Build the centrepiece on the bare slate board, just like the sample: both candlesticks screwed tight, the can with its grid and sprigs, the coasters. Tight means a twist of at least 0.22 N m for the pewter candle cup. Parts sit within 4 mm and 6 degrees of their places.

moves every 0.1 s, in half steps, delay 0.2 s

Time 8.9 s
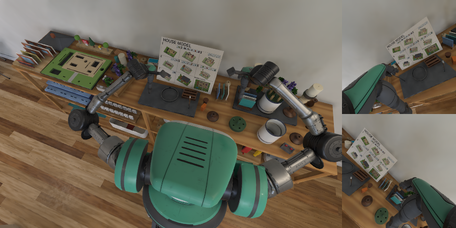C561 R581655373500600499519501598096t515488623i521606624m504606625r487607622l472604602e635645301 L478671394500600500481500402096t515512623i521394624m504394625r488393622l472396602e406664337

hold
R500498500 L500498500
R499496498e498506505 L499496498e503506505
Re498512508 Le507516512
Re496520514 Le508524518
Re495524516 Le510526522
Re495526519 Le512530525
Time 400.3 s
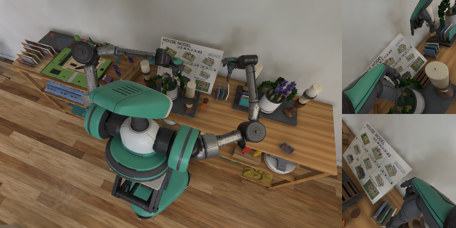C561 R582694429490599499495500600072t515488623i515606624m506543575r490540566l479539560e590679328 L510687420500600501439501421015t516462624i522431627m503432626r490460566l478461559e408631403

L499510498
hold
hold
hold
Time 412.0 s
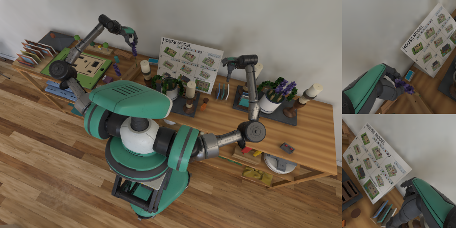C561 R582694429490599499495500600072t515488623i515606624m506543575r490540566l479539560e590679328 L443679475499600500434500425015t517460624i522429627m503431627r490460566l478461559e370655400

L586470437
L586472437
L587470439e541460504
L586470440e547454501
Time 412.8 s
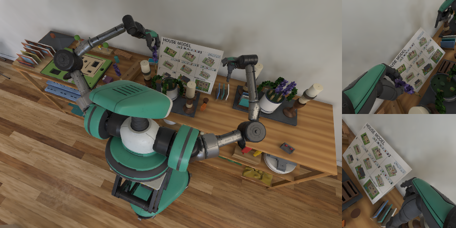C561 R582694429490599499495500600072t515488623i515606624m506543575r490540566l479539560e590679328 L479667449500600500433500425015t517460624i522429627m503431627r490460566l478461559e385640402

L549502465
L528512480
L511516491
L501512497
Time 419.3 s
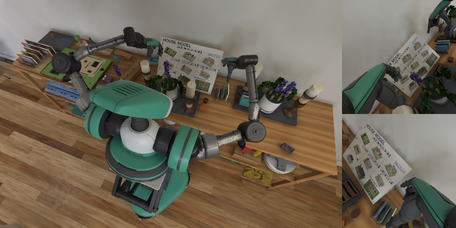C561 R582694429489599499495500600072t515488623i515606624m506543575r490540566l479539560e590679328 L478670439505600505434507426044t515483624i523423626m506424626r490460566l478461559e377646401

L390516525497500504500
L389516523
L387516524497500504500
L387516524497500504500
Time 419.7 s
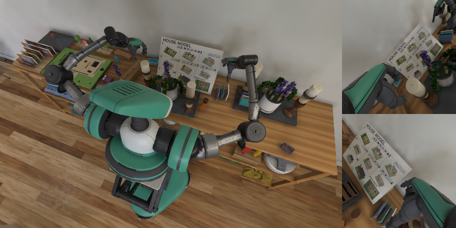C561 R582694429489599499495500600072t515488623i515606624m506543575r490540566l479539560e590679328 L454673445504600503433505426044t515483624i523423626m506424626r490460566l478461559e363659395

L390516525497500504500
L393518526497500504500
L398520523
L416528518499500503500
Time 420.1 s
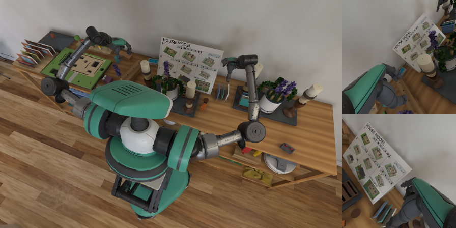C561 R582694429490599499495500600072t515488623i515606624m506543575r490540566l479539560e590679328 L431677450502600501433502426044t515483624i523423626m506424626r490460566l478461559e354670387

L439534514499500503500
L465532508
L484524504
L496514500
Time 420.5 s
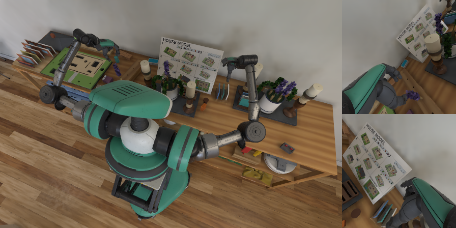C561 R582694429490599499495500600072t515488623i515606624m506543575r490540566l479539560e590679328 L413683454501600500433501426044t515483624i523423626m506424626r490460566l478461559e351678381

L500504500
hold
hold
L502510499
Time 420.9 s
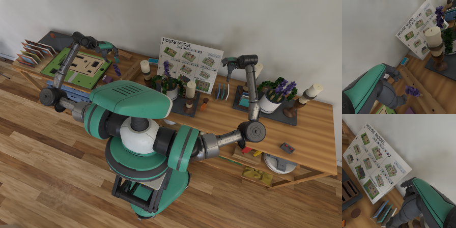C561 R582694429490599499495500600072t515488623i515606624m506543575r490540566l479539560e590679328 L411686454500600500433500426044t515483624i523423626m506424626r490460566l478461559e350679379

L503522501
L503538501498498501500
L503548501
L500552500
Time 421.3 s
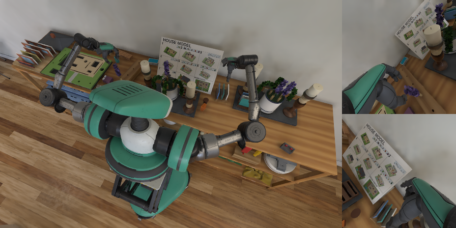C561 R582694429490599499495500600072t515488623i515606624m506543575r490540566l479539560e590679328 L411689455500600500433500426044t515483624i523423626m506424626r490460566l478461559e350680378

L500548500
L500536500
L502522499
L500510500
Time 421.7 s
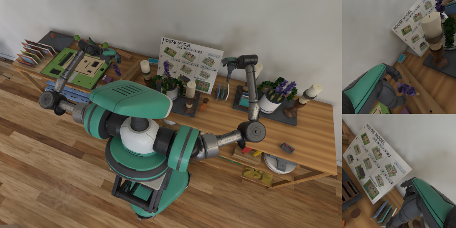C561 R582694429490599499495500600072t515488623i515606624m506543575r490540566l479539560e590679328 L412700455500600499434499425044t515483624i523423626m506424626r490460566l478461559e348683375

hold
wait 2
Lt500495500i498502500m499502500
Lt500496501i500502501m499502501
Lt500496501m499502501
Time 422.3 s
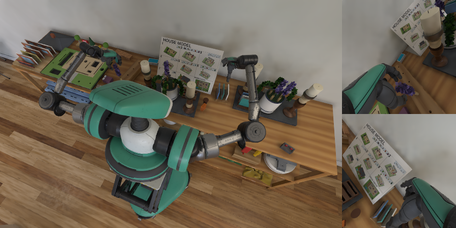C561 R582694429490599499495500600072t515488623i515606624m506543575r490540566l479539560e590679328 L412702455500600500434500425044t515483624i523423626m506424626r490460566l478461559e348683375

Lt500495500i501502500m499502500
Lt500494500i500502500m499502500
Lt501494499m499502500
Lt501494500i499502501m499502501
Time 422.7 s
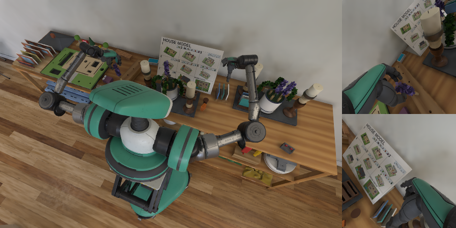C561 R582694429490599499495500600072t515488623i515606624m506543575r490540566l479539560e590679328 L412702455500600500434500425037t515478625i523425627m505426626r490460566l478461559e348683375

Lt501495500m499502500
Lt501495500i500503500m499503500
Lt501495499i500504499m500503499
Lt501494499i500504499m500503499
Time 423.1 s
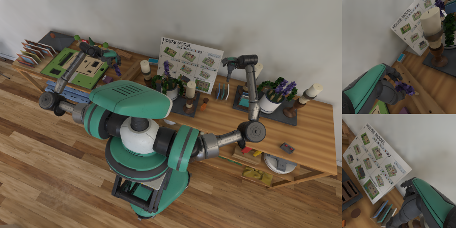C561 R582694429490599499495500600072t515488623i515606624m506543575r490540566l479539560e590679328 L412702455500600500434500425028t516471625i523428627m504428627r490460566l478461559e348683375

Li500503500m500503500
L499498498t500496500
L499490498t499495500i499502500m500503500
L500478500i499503499m500503499
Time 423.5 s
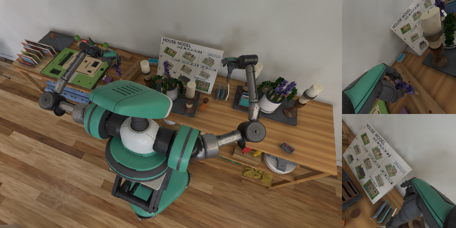C561 R582694429490599499495500600072t515488623i515606624m506543575r490540566l479539560e590679328 L412702455500600500434500425019t517466624i523431627m503432626r490460566l478461559e348683375

L500458500t499493498m500504499
L501440502t500492498
L503426505
L505418513
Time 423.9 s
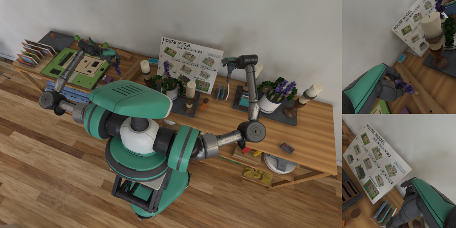C561 R582694429490599499495500600072t515488623i515606624m506543575r490540566l479539560e590679328 L412697455500600500434500425017t516464625i522431627m503433626r490460566l478461559e349682376

L511414528500502500500
L518412545500504500500
L526412554500504500500e545428555
L535418554502504499500
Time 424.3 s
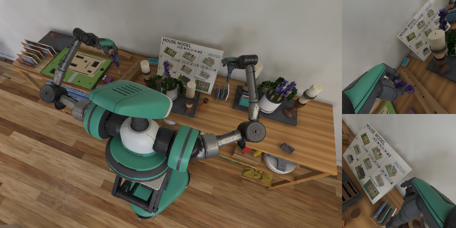C561 R582694429490599500495500600072t515488623i515606624m506543575r490540566l479539560e590679328 L413681458500600500433500425015t516463625i522431627m503434626r490460566l478461559e352675383

L551434538503504501500
L573458519
L591476499500504500500
L607490486502504499500
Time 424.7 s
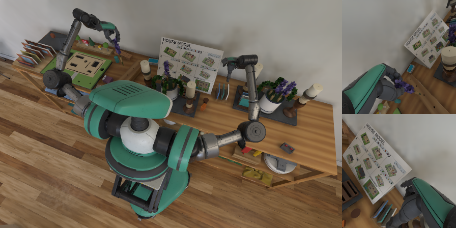C561 R582694429490599499495500600072t515488623i515606624m506543575r490540566l479539560e590679328 L421665468500600500431500428015t516462625i522431627m503434626r490460566l478461559e362661394

L613498477502504499500e535472522
L614498475500504500500e541466520
L613498476500504500500
L613500477500504500500
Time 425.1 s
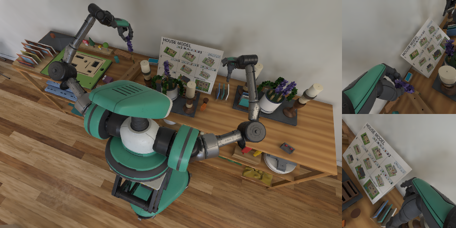C561 R582694429490599499495500600072t515488623i515606624m506543575r490540566l479539560e590679328 L442662466500600500429500430015t516462625i522431627m503434626r490460566l478461559e370655400

L613498477502504499500
L613500477501504497500e563468522
L614498475501504497500e568468519
L614498475500504500500e573470516
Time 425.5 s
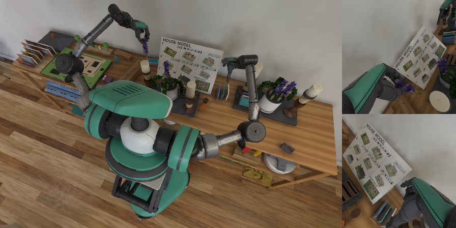C561 R582694429490599499495500600072t515488623i515606624m506543575r490540566l479539560e590679328 L465662461499600500427499432015t516462625i522431627m503434626r490460566l478461559e381648405

L613500476500504500500e581474517
L611500477502504499500e580478512
L600498469502504499500e572482505
L582498458502504499500e556484501
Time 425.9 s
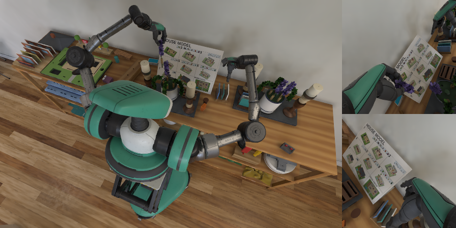C561 R582694429490599499495500600072t515488623i515606624m506543575r490540566l479539560e590679328 L489662456499600500425499434015t516462625i522431627m503434626r490460566l478461559e397642409

L547500441499504498500e520486495
L514504428499504498500e488490491
L488512431501504497500e467496491
L482520444
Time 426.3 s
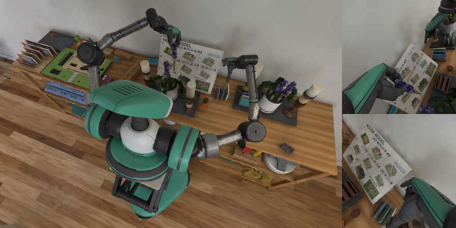C561 R583694429490599500495500600072t515488623i515606624m506543575r490540566l479539560e590678328 L506662447499600500423500436015t516462625i522431627m503434626r490460566l478461559e409638409

L486522467500502500500
L494520485
L500512496
L500504500
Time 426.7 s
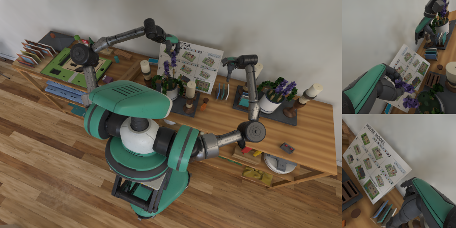C561 R582694429490599499495500600072t515488623i515606624m506543575r490540566l479539560e590679328 L504665436501600501422501438015t516462625i522431627m503434626r490460566l478461559e402638408

hold
hold
L498504497
L497510495
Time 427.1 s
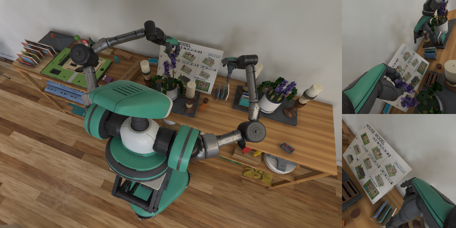C561 R582694429490599499495500600072t515488623i515606624m506543575r490540566l479539560e590679328 L504667435500600501422500438015t516462625i522431627m503434626r490460566l478461559e402639408

L497516495
L497518495
L498516497
L499510498
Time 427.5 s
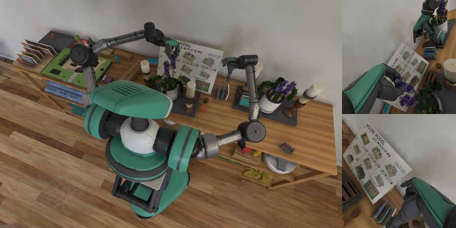C561 R582694429490599499495500600072t515488623i515606624m506543575r490540566l479539560e590679328 L503669435500600501421501438015t516462625i522431627m503434626r490460566l478461559e401639408

hold
hold
hold
L500500500
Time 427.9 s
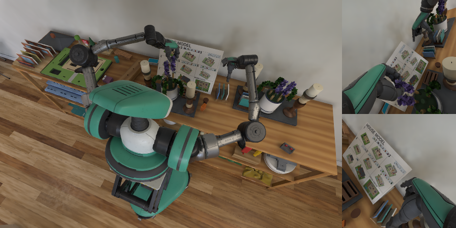C561 R582694429490599499495500600072t515488623i515606624m506543575r490540566l479539560e590679328 L503671434500600501422500438015t516462625i522431627m503434626r490460566l478461559e400640409

L500502500
L500506500
L500510500
L500510500
L500506500
hold
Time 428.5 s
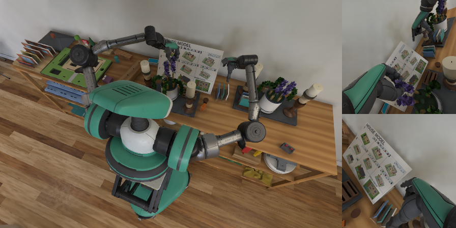C561 R582694429490599499495500600072t515488623i515606624m506543575r490540566l479539560e590679328 L503673434500600500421500438015t516462625i522431627m503434626r490460566l478461559e400641409

hold
hold
L498510497
L499522494502500499500e492500498
L498532492
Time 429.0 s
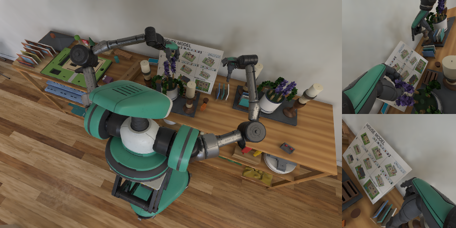C561 R582694429490599499495500600072t515488623i515606624m506543575r490540566l479539560e590679328 L503674434500600501422501438015t516462625i522431627m503434626r490460566l478461559e400641409

L498532492504500500500
L498528497
L499518498
hold
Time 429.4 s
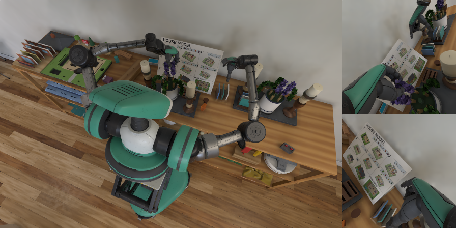C561 R582694429490599499495500600072t515488623i515606624m506543575r490540566l479539560e590679328 L503680433500600503422502438015t516462625i522431627m503434626r490460566l478461559e398642409

hold
hold
Lt500502500i500497500m500498500
Lt501502499
Li499498500
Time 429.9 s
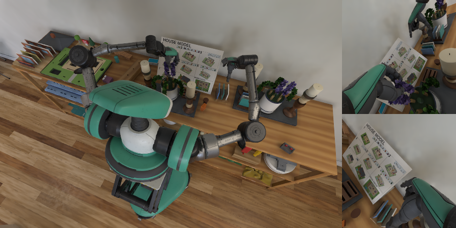C561 R582694429490599499495500600072t515488623i515606624m506543575r490540566l479539560e590679328 L503682433500600503422502438015t516462625i522431627m503434626r490460566l478461559e398642410

Lt501502499i500497500m500498499
Lt499505500i500497500
Lt498506501m500497500
Lt498506500i500498499m501497500
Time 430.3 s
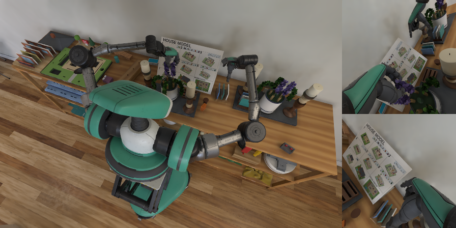C561 R582694429490599499495500600072t515488623i515606624m506543575r490540566l479539560e590679328 L503682433500600503422502438021t517465623i522427627m503431626r490460566l478461559e398642410

Lt498506501i499498500
Lt498505500m501498499
Li499498499m500498499
Li500498500m500497500
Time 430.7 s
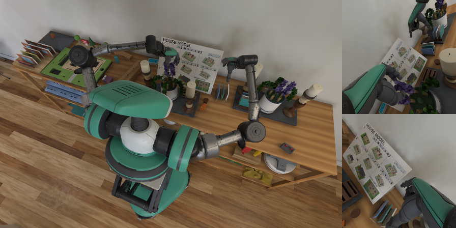C561 R582694429490599499495500600072t515488623i515606624m506543575r490540566l479539560e590679328 L503682433500600503422502438031t514472624i521424626m504428626r490460566l478461559e398642410

Li500498500
Li500499500
Li500499500
hold
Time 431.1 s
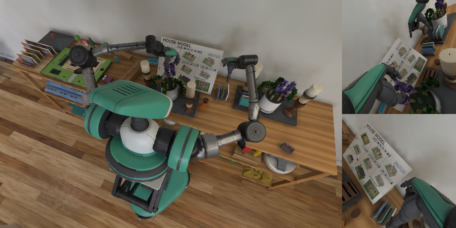C561 R582694429490599499495500600072t515488623i515606624m506543575r490540566l479539560e590679328 L503682433500600503422502438036t513475624i521422626m504425625r490460566l478461559e398642410

Lt502505500i503505499m502502500
R500510500500504500500
R502522499500510500500 L500498500
R504546500500518500500 L500492500m501500500
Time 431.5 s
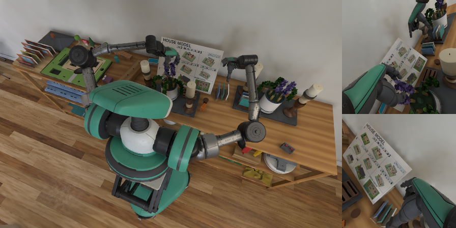C561 R582694429490599500495500600072t515488623i515606624m506543575r490540566l479539560e590679328 L503682433500600503422502438037t514477624i523424626m505426625r490460566l478461559e398642410

R505568502500526500500 L501482497
R503580501500526500500 L499464498
R501580502500522500500 L496448500
R498564501500516500500 L481438506e493484488
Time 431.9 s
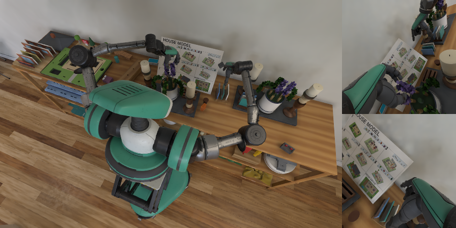C561 R583705430490599501510500600072t515488623i515606624m506543575r490540566l479539560e591682325 L503679433500600503422502438038t515479624i524427625m506427625r490460566l478461559e398642409

R498542501 L466436512e480488486
R499518498 L443440521500498500500e464498486
R499508498 L424448529500496500500e453508485
L411452534500496500500e444512481
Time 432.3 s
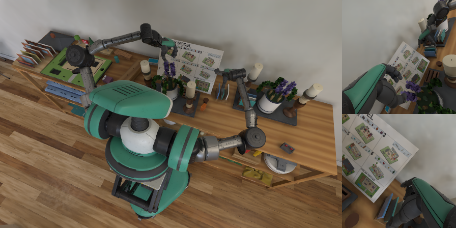C561 R583717430490599502519500598072t515488623i515606624m506543575r490540566l479539560e591685322 L498667435500600503422502438038t515479624i524427625m506426625r490460566l478461559e397639407

L408454536500496500500
L411458534500496500500
L422462528
L441472522500498500500
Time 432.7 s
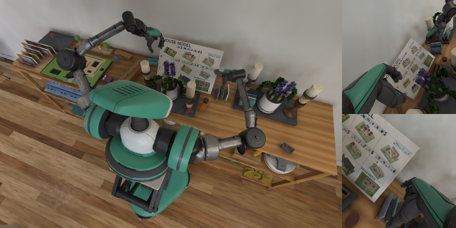C561 R583718430490599502519500598072t515488623i515606624m506543575r490540566l479539560e592686322 L480657442501600503424503436038t515479624i524427625m506426625r490460566l478461559e386642404

L462482514
L482490508
hold
L500498500
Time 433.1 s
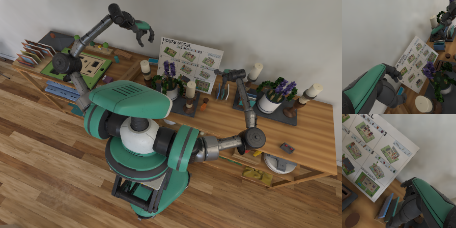C561 R583717430490599502519500598072t515488623i515606624m506543575r490540566l479539560e592686322 L469652446501600503424503435038t515479624i524427625m506426625r490460566l478461559e380645402

hold
hold
R498508501
R498520501
R496536500
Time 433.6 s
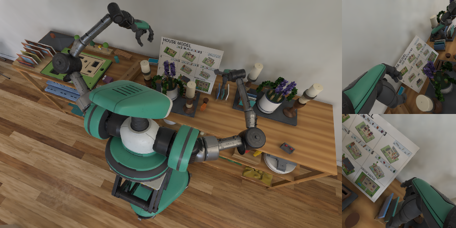C561 R583718430490599502519500598072t515488623i515606624m506543575r490540566l479539560e592686322 L468651447501600503424503435038t515479624i524427625m506426625r490460566l478461559e380645402

R494546501503500501500
R494552501
R496548500e500506496
R497536502
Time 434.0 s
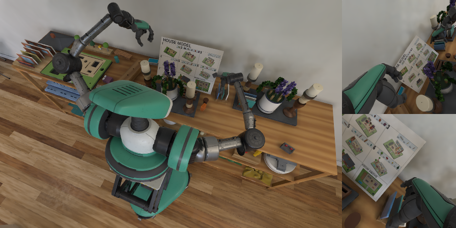C561 R582726430490599502519500598072t515488623i515606624m506543575r490540566l479539560e591688321 L469651447501600503424503435038t515479624i524427625m506426625r490460566l478461559e380645402

R498524501
R497514499
hold
hold
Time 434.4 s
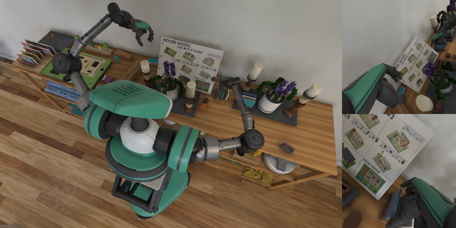C561 R581733430490599502519500598072t515488623i515606624m506543575r490540566l479539560e591689321 L469651447501600503424503435038t515479624i524427625m506426625r490460566l478461559e380644402

Rt500501501i500498501
Rt500504501i500495501
Rt500505501
Rt500506501i500495501
Rt500506500i500503499
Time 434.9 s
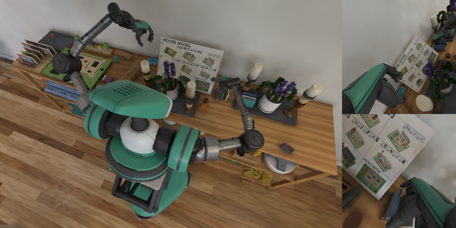C561 R581733430490599503519499598069t515489623i515603625m506543575r490540566l479539560e591689321 L469651447501600503424503435038t515479624i524427625m506426625r490460566l478461559e380644402

Rt500502501
Rt500505501i500496501m500500499r500500499l500500499
Rt500506501i500494501m500500497r500500497l500500498
Rt500508502i500492502l500500497
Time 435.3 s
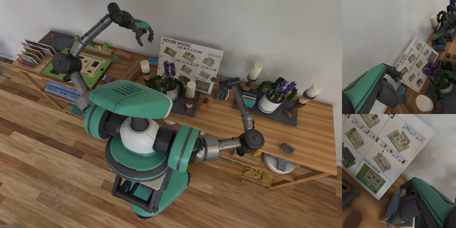C561 R581733430490599503519499598061t515495625i515599626m506543575r490540566l479539560e591689321 L469651447501600503424503435038t515479624i524427625m506426625r490460566l478461559e380644402

R500492500t500509501i500492501m500500497r500500497
R500482500t500511502m500500497r500500497l500500498
R499462498500498500500t500512502i500491502m500500497l500501498
R498448497500496500500t500512501i500489501m500500497r500501498l500501498
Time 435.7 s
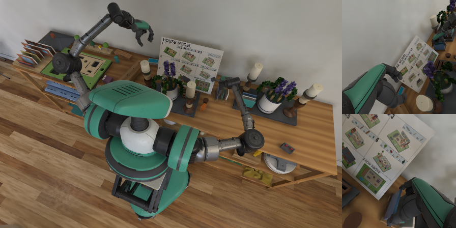C561 R581733430490599502519500598058t515496625i515596627m506544572r490540563l479539557e591689321 L469651447501600503424503435038t515479624i524427625m506426625r490460566l478461559e380644402

R498440488501490502500t500513501i500486502m500500497r500501498l500501498
R494446478502482503500t500514501i500485502m500500497r500501498l500501498
R491456468504474507500t500516501i500485501r500501498l500501498 L499500498
R488468463503468510500t501517501i501483501m500501498r499501498
